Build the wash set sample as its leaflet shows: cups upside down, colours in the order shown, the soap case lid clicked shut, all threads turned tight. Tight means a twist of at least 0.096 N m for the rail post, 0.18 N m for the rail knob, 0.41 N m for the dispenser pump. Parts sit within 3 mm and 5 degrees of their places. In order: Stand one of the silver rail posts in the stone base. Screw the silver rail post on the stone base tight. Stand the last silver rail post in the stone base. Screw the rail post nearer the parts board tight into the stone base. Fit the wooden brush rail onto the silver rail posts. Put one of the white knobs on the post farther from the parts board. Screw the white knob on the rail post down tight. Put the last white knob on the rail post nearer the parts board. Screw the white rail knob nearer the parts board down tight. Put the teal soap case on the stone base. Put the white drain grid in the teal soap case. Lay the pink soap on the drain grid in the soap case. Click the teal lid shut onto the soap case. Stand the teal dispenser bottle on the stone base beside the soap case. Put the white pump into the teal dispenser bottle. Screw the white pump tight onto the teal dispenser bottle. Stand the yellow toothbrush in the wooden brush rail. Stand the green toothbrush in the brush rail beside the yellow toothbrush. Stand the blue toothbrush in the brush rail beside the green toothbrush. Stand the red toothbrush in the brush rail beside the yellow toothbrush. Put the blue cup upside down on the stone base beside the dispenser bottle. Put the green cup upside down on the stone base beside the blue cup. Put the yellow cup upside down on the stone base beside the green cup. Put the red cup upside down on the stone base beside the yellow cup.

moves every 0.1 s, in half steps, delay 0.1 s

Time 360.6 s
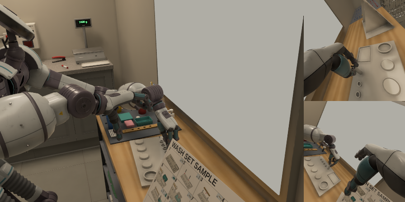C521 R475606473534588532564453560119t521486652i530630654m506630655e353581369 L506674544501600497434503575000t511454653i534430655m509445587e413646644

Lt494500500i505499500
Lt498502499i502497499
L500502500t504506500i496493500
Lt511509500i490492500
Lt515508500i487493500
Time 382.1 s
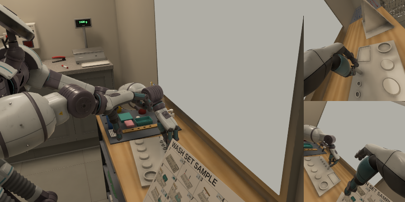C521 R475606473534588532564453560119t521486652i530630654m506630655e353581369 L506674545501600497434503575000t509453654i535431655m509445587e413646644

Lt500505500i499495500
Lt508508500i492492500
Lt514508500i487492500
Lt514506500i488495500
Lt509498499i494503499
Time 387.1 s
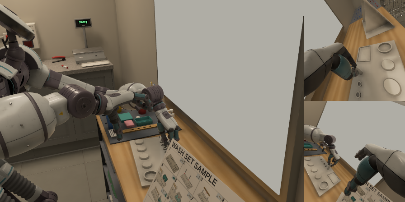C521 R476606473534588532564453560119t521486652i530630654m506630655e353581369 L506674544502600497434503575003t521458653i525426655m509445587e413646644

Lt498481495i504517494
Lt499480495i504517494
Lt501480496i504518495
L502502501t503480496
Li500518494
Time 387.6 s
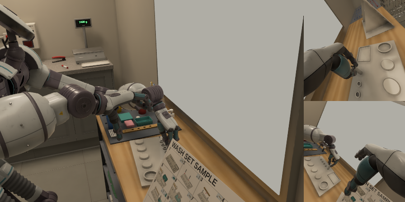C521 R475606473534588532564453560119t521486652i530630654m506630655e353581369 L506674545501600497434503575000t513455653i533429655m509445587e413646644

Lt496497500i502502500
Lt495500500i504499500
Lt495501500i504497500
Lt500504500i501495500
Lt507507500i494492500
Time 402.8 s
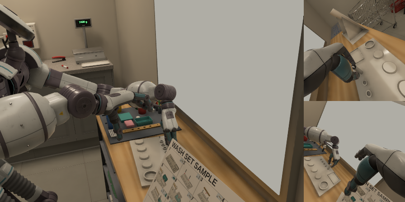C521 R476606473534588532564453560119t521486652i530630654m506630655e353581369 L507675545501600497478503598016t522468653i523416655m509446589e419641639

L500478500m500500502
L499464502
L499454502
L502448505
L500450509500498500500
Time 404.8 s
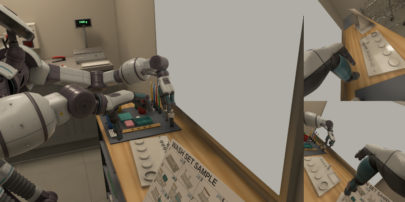C521 R476606473534588532564453560119t521486652i530630654m506630655e353581369 L508652605501600498459502591016t522468653i523416655m509446592e402629672

L502500604502490501500
L501502606502490501500
L500500603502490501500e471482532
L501500597502490501500
L502502586503490499500
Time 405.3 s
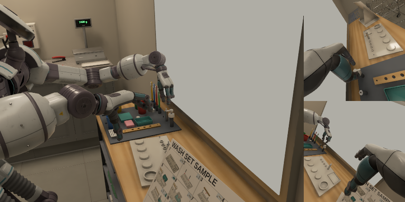C521 R476606473534588532564453560119t521486652i530630654m506630655e353581369 L508652633500600499450501587016t522468653i523416655m509446592e394626681

L502514563
L501524539502496501500
L501534519
L500540509500498500500
L501538503
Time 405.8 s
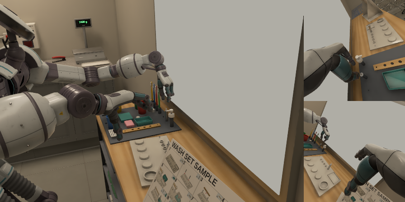C521 R476606473534588532564453560119t521486652i530630654m506630655e353581369 L508656649500600500445500584016t522468653i523416655m509446592e390626684

L499532502
L500518500
hold
hold
hold
hold
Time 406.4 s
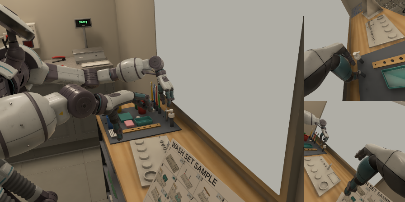C521 R476606473534588532564453560119t521486652i530630654m506630655e353581369 L508663649500600500445500584016t522468653i523416655m509446592e389628683

L501516503
L501534503501500498500
L501548503
L501552503e495512497
L502544501
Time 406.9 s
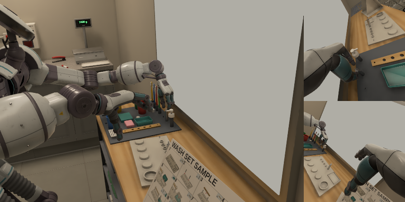C521 R476606473534588532564453560119t521486652i530630654m506630655e353581369 L508671650500600500445500584016t522468653i523416655m509446592e388631683

L500532500
L500516500
L500504500
hold
hold
Lt499497500i500501500
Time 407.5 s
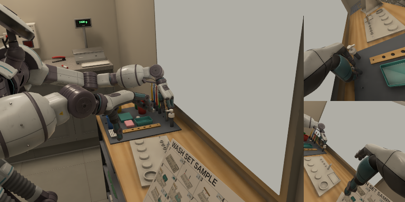C521 R476606473534588532564453560119t521486652i530630654m506630655e353581369 L508677650501600500445500584016t522468653i523416655m509446592e387633682

Lt499494500i500504500
hold
Lt500495500i500505500
Lt500495500i500505500
Lt500495500i500505500
Lt500495500i501505500
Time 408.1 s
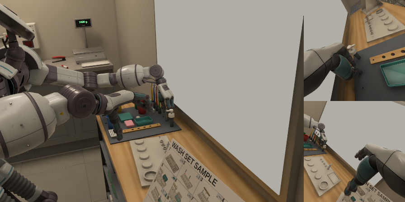C521 R476606473534588532564453560119t521486652i530630654m506630655e353581369 L508677650501600500445500584006t521461654i523422655m509446592e387633682

Lt500498499i500502499
Lt501493498i501507498m500500498
Lt501488496i502512496m500501496
L500498500t501486496i502513496
L500490500t501486496i502513496m500500496
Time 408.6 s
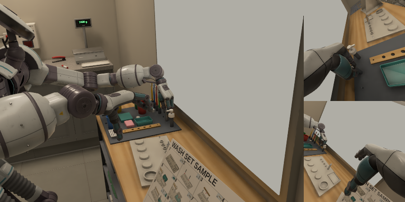C521 R476606473534588532564453560119t521486652i530630654m506630655e353581369 L508677650501600500445500584002t521458653i524425655m509446590e387633682

L500478500m500500496
L498466499m500500496
L497452496m500500496
L499434490
L498418483500502500500t502486496m500500496
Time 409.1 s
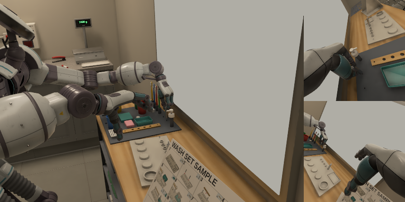C521 R476606473534588532564453560119t521486652i530630654m506630655e353581369 L508669649501600500445500584001t521457653i524425655m509447584e388630683

L495408472
L491406463501504503500e515464506
L488412448m500498498
L486424435499504502500
L486444423497504501500
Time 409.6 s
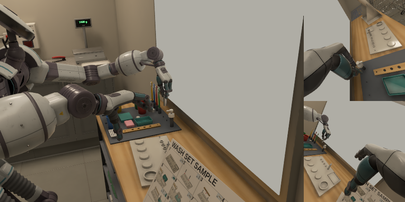C521 R476606473534588532564453560119t521486652i530630654m506630655e353581369 L506646641500600501447499585002t521457653i524425655m509446580e392622685

L484462422498504499500
L485482432500504500500
L489492446499504502500
L491498454
L490504456
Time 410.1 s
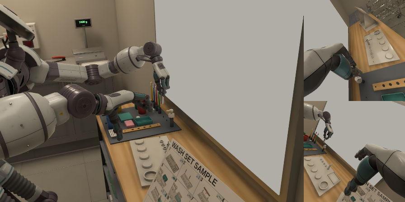C521 R476606473534588532564453560119t521486652i530630654m506630655e353581369 L502637622500600501450500587002t521457653i524425655m509444579e396622682

L488512443498504499500e505508491
L485522428498506499500
L484542422
L484564427499504502500
L487580440
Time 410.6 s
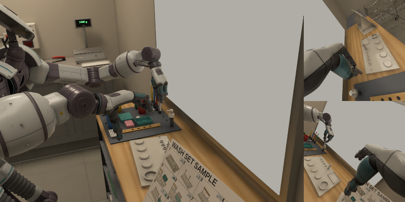C521 R475606473534588532564453560119t521486652i530630654m506630655e353581369 L499642605500600500453500588002t521457653i524425655m509444579e397626678

L490590456498504499500
L493586471
L495574484
L498556492
L499538497e493510501
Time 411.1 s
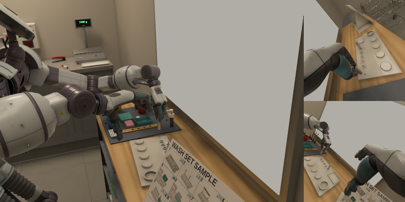C521 R476606473534588532564453560119t521486652i530630654m506630655e353581369 L496664594500600499455501589002t521457653i524425655m509444579e395637674

L500518500
hold
hold
L500500500
hold
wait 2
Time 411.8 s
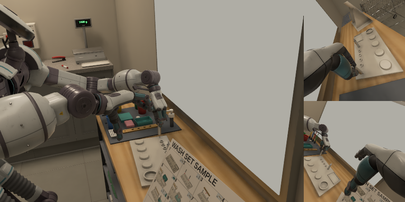C521 R476606473534588532564453560119t521486652i530630654m506630655e353581369 L496669593500600499455501589002t521457653i524425655m509444579e394639674

L500502500
L497506501
L497510501499500497500
L499510502497500496500
L500510500
L500508500
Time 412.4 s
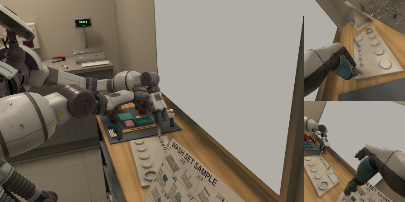C521 R476606473534588532564453560119t521486652i530630654m506630655e353581369 L496671594502600498455503589002t521457653i524425655m509444579e392640674

L500508500
L500510500
L500510500
L500510500
L500508500
